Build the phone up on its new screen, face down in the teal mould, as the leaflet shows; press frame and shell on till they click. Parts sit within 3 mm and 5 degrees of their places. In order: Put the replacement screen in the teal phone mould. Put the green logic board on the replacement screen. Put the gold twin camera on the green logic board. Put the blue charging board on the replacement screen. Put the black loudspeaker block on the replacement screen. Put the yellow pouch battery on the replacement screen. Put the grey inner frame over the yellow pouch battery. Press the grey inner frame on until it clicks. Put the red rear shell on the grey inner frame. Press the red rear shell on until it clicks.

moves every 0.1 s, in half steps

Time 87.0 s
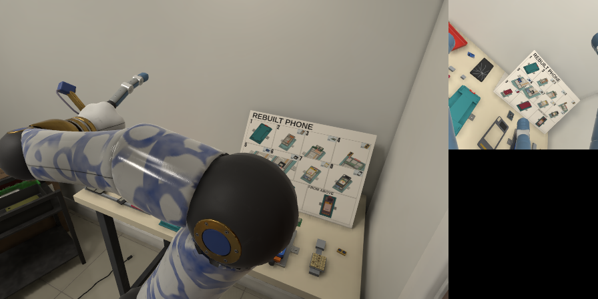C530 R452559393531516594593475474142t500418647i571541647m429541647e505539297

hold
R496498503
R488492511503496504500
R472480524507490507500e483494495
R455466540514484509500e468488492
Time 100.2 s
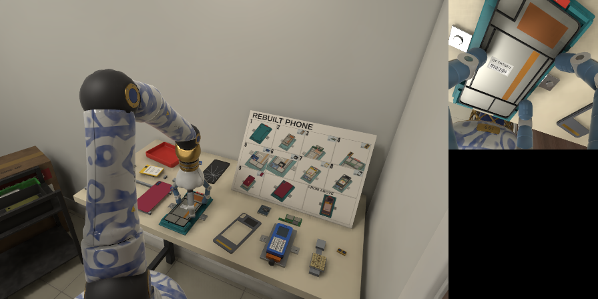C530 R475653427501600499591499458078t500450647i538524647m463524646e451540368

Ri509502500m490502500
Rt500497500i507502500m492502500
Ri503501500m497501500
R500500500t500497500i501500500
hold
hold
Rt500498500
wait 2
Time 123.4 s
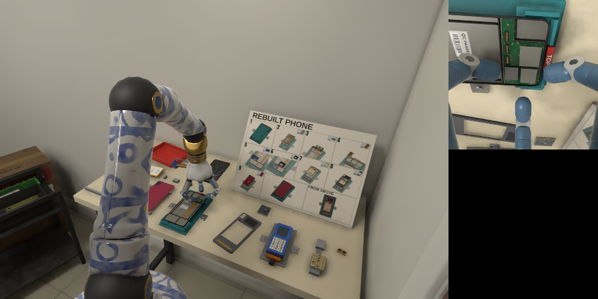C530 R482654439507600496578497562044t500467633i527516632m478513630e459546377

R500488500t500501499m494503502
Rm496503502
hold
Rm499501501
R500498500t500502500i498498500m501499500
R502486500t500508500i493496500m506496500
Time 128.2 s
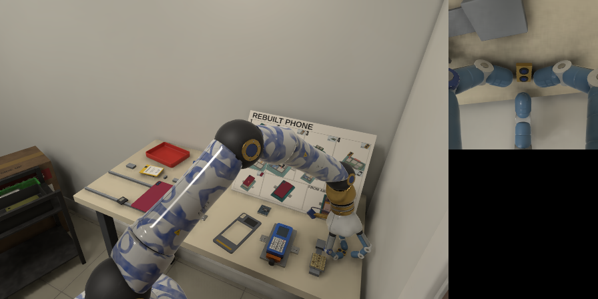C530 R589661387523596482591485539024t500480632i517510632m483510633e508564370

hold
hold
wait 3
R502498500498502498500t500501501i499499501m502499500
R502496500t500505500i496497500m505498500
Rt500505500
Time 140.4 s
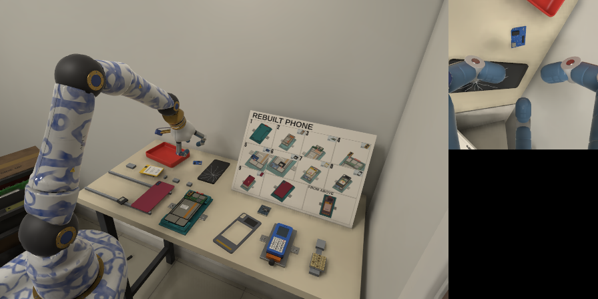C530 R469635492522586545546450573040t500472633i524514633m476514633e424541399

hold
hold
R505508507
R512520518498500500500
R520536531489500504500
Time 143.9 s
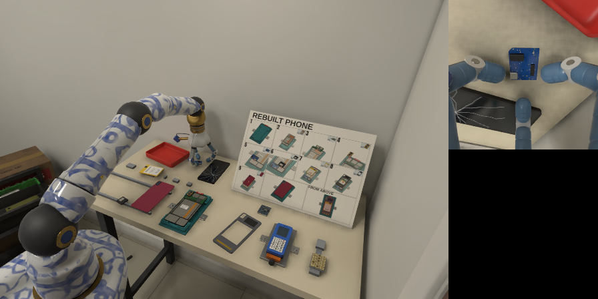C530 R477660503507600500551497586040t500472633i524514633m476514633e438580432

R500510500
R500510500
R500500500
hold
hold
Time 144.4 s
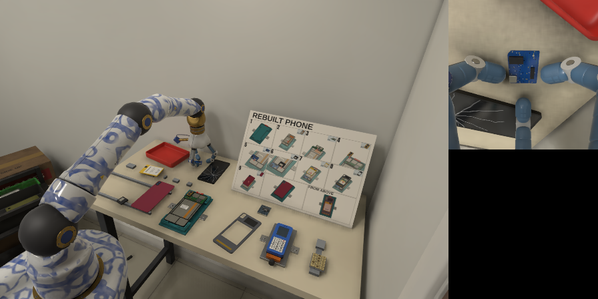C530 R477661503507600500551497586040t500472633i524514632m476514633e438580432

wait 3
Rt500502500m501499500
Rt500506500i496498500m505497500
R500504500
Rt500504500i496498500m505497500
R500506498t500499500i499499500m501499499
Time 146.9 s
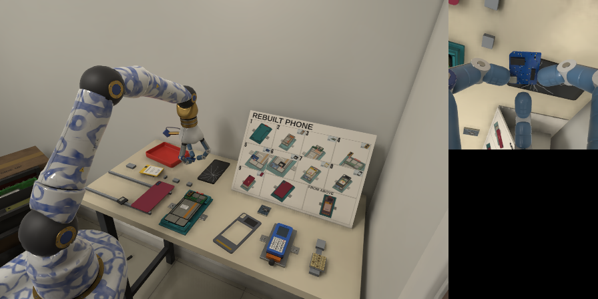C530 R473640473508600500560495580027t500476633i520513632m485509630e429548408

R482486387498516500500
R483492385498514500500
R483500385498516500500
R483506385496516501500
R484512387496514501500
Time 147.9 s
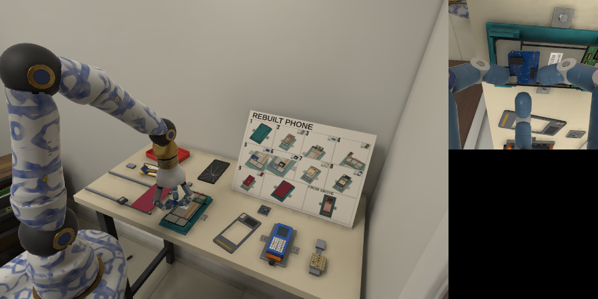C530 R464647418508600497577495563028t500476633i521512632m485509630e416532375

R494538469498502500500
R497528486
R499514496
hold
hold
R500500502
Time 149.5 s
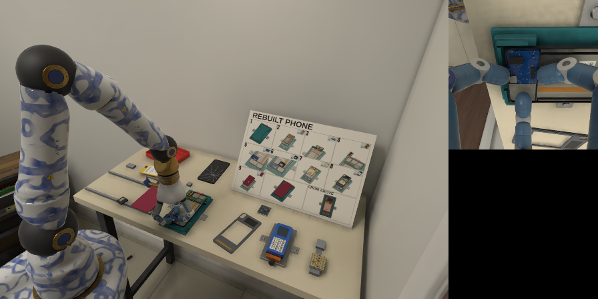C530 R465656414508600496582496556028t500476633i522512632m485509630e420533380

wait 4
R500498500
hold
R500498498
R500498498500502500500
R500500498
R500504500500502500500
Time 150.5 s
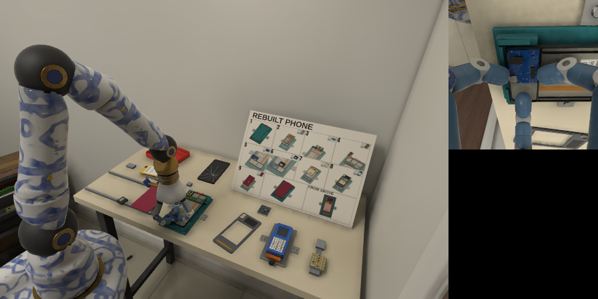C530 R465656413508600496583496556028t500476633i522511632m485509630e419533379

R500506500
R500500500
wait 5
Rt500503499i496496498
Rt500501499i498498499
Rt500499500i501500500
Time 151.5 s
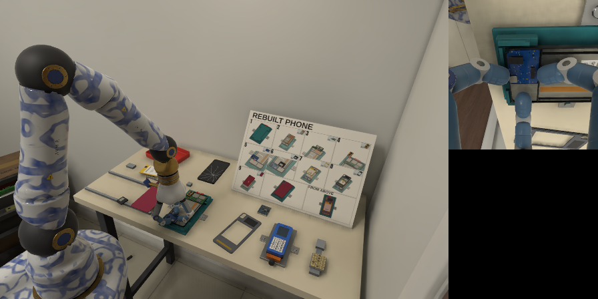C530 R465656413508600496583496555028t500476633i522512632m485509630e419533380

Rm499501500
Rt500498500i502501500m498501500
Rt500497500i503502500m497502500
Rt500496500i504502500m497502500
Rt500496500i504502500
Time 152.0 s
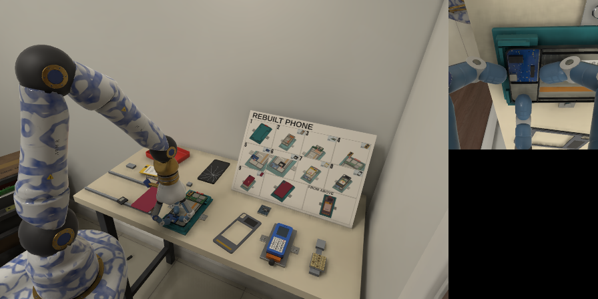C530 R465656413508600496583496555035t500472632i525513632m482511630e419533380

Rt500498500i503502500m498501500
Ri501501501m496502501
Rt500501500i498500500m496502501
Rm496502502
hold
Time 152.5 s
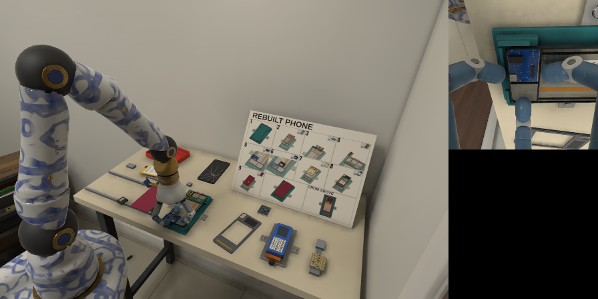C530 R465656413508600496583496555039t500472632i525514632m478513631e419533380

Ri499500500
Rm499501501
R500496500
R500492500
R500488500
R500484500
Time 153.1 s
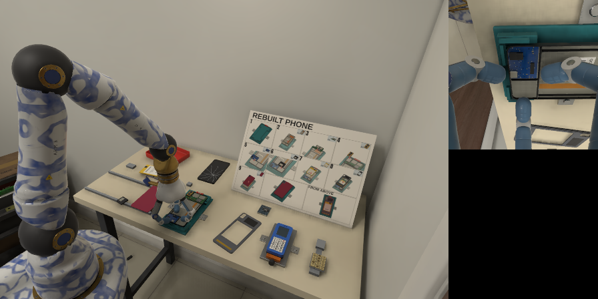C530 R465655413508600496583496555040t500472632i524514632m477514632e419533379

R500488500
R500494500
hold
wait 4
R502500500
hold
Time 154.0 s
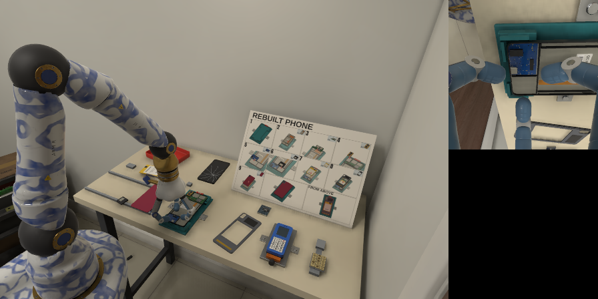C530 R465653413508600496583496555040t500472632i524514632m477514632e418533378

hold
R500498500m499500500
R498488500t500499500
R494472501502500498500
R479452508507500493500
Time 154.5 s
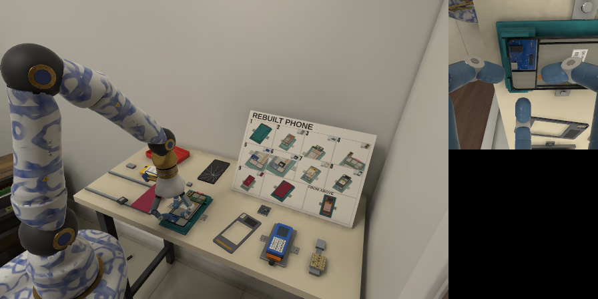C530 R464649414509600497583494555041t500471632i524514632m476514633e416532375

R460438516514502487500
R436440525519504482500
R417452535523506483500
R404470541520506490500
R397486547514508497500
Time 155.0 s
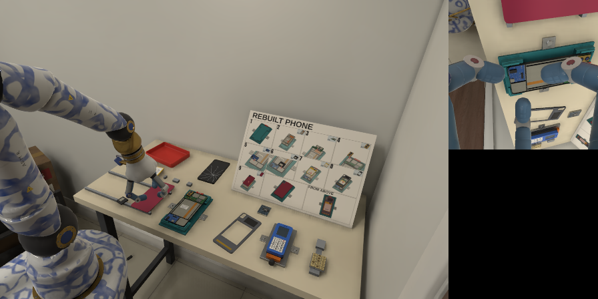C530 R445637422522597513583474549041t500471632i524514632m476514633e403531354

R396504549501510506500
R398520549490510512500
R409540545478510514500
R424554540474508511500
R445564529475506507500
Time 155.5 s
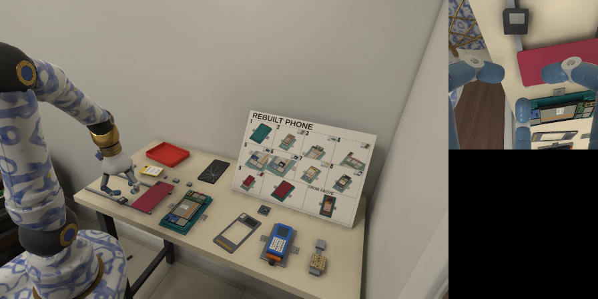C530 R423644432517599499589485544041t500471632i524514632m476514633e406531370

R465564519481504506500
R483548507491502504500
R495530503
R498514498
R498506500
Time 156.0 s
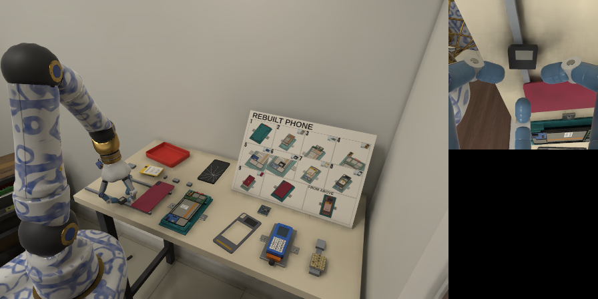C530 R418655434515598490590491543041t500471632i524514632m476514633e410534385

hold
R500500500
hold
R500504500
R498508500498502500500
R496512501
R498512500
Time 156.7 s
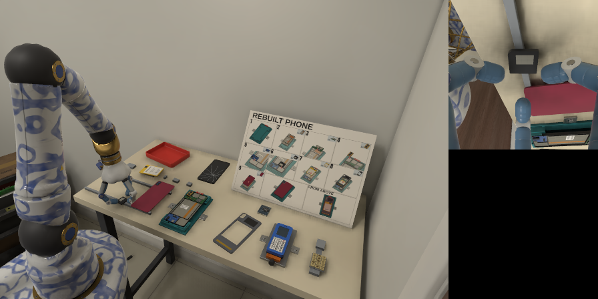C530 R418656435514598489590492543041t500471632i524514632m476514633e410534387

R500510500
R500506500
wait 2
R500500500
Rt500502500i499499500m501499500
Rt500506500i496498500m504498500
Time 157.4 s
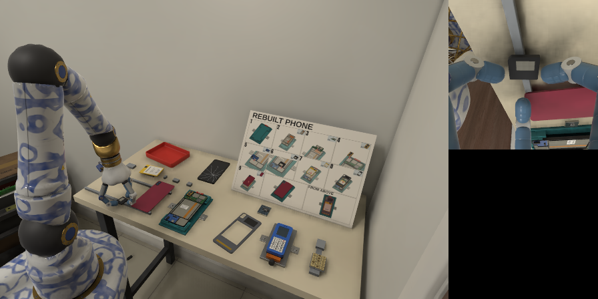C530 R417658435514598490590492543040t500471632i524514632m476514633e410535388

R500500500502498500500
Rt500504500i496498500m504498500
Rt500498500i500499500m501500500
Rt500500499i497498498m502499498
Rt500502498i496497497m503498497
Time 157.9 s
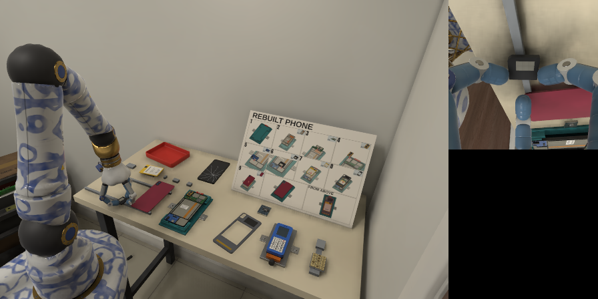C530 R417658435514599491590491544032t500475632i521512632m480512632e410534388

Rt500504499i495497498m504497498
Rm503498499
hold
Ri497495498
Rt500503498
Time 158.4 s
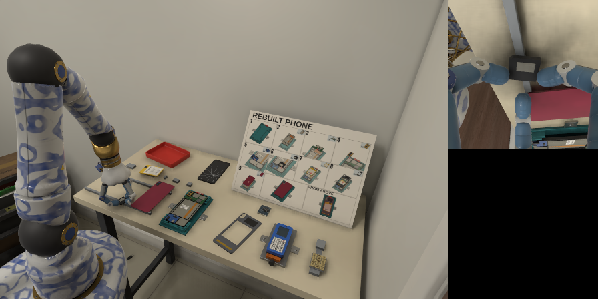C530 R417658435514599491590491544028t500476633i519513632m484509630e410534388

hold
R500498500
R502488500
R504476499
R517460493498488502500
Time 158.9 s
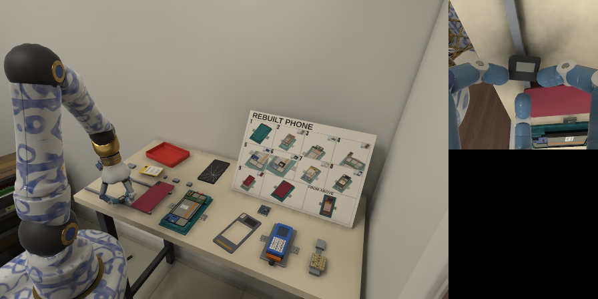C530 R418657435514599491590491543028t500475632i519513632m484509630e410534385

R534446487497474507500
R551444480498456509500
R562454475498442511500
R570468472500432510500
R572478471502426510500i498494498
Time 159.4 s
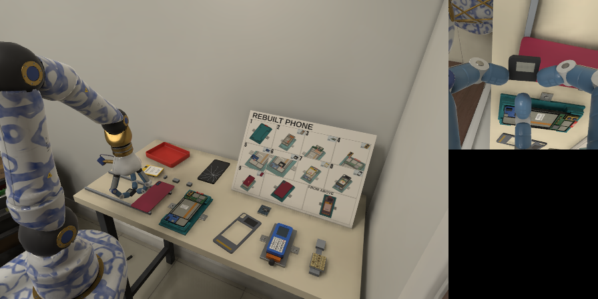C530 R431644429509599495565498576028t500475632i519513632m484509630e408531371

R570484472504422507500
R570490474503422505500
R570496474504422501500
R570502472505422497500
R568506472505422495500
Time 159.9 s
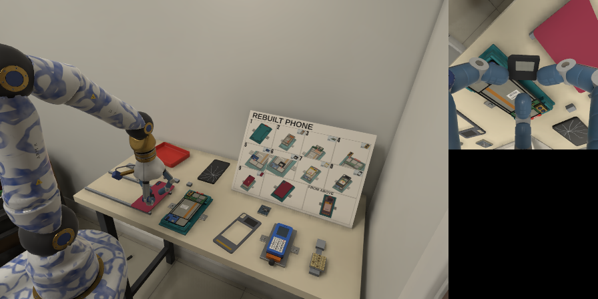C530 R449642423506600505501495600029t500475633i520512633m484509630e409530366

R570512472505424493500
R572520471506428491500
R570528472506432489500
R558536476504444487500
R546542483502460489500
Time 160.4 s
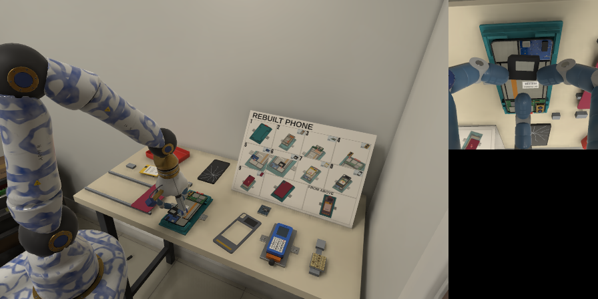C530 R467648416507599514443492582029t500475633i520512633m484509630e415531370

R526538489501476494500
R513528495
R502516500
hold
hold
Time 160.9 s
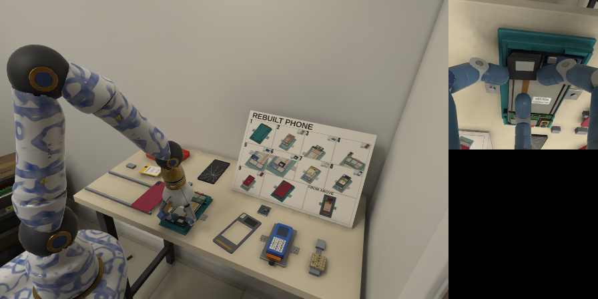C530 R471654415508599515434494575029t500475633i520512633m484509630e420532374

R500500500500500498500
hold
hold
hold
R501500504500506500500
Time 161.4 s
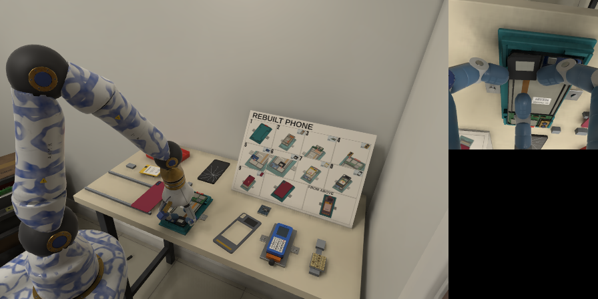C530 R471654414509598515434495575029t500475633i520512633m484509630e419532374

R501502506500510500500
R501506506500508500500
R500510502
R500510500
R500508500
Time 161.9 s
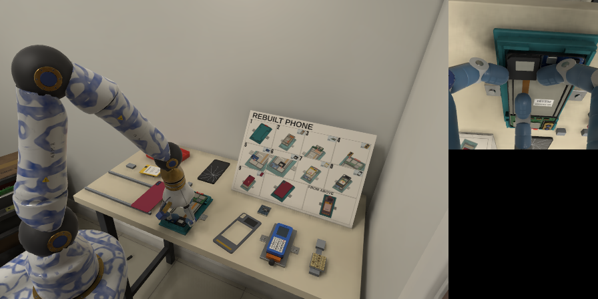C530 R471656415510598514438494578029t500475633i520512633m484509630e421533376

R500506500
R500500500
hold
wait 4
Ri498496499
Rt500501500i499499500
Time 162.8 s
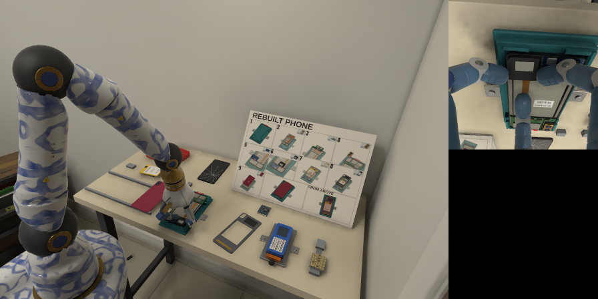C530 R471656415510598515438494578029t500475633i520512632m484509630e421533376

Rt500499500i501500500
Rt500498500i501501500m499501500
Rt500497500i502501500m498501500
Rt500497500i503502500m497502500
Ri503502500
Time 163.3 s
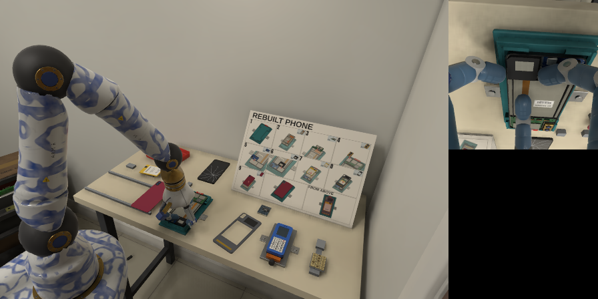C530 R471656415510598515438494578034t500472633i522513632m482510630e421533376

Ri503502500m498501500
Ri503501501
Rt500501500i501500500m497502501
R500498500m497502502
R500494500
R502488500m498501501
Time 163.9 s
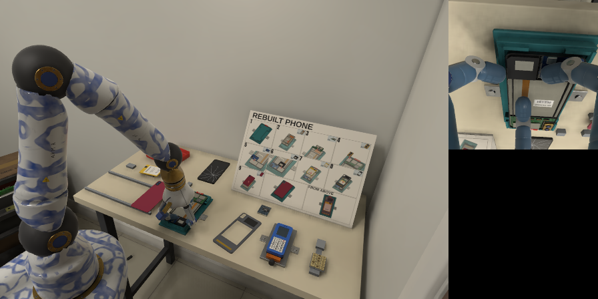C530 R471656415510598515438494578038t500472633i524514632m478513632e420533376

R502472500
R500460500m499501501
R498470500
hold
Rm499500500
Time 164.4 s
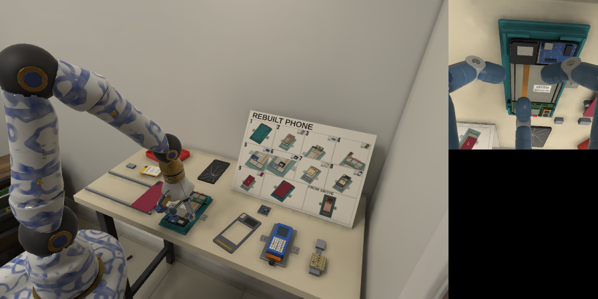C530 R471649415510598515438494579039t500472633i524514632m477514633e417532372

hold
Ri500500501m499500500
Rt500494506i505503506m494503506
Rt500478514i520511514m480512514
Rt500462515i531518515m468519515
Rt500459508i536521508m464521508
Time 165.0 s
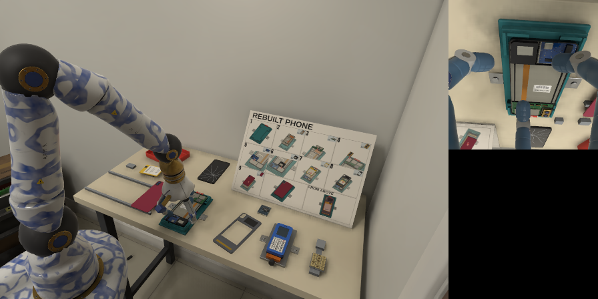C530 R471649415510598515438494578081t500451647i542524646m458524646e417532372

Rt500469500i527516501m472516501
Rt500482498i517510498m483510498
Rt500492498
hold
R500498500t500505500i498499500m502499500
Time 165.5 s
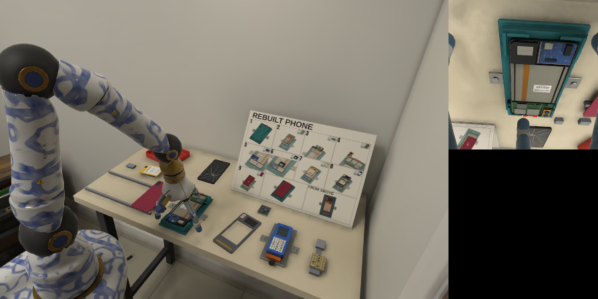C530 R471649415510598515438494578142t500418647i571541647m429541647e417532372

R500490500t500513500i492495500m508496500
R498478502t500513500i490494500m510494500
R492460512505502497500t500510499i491495499m509495499
R482448524511502494500t500505499i491495499m509495499
R469446541518504488500t500504500i490494500m509494500
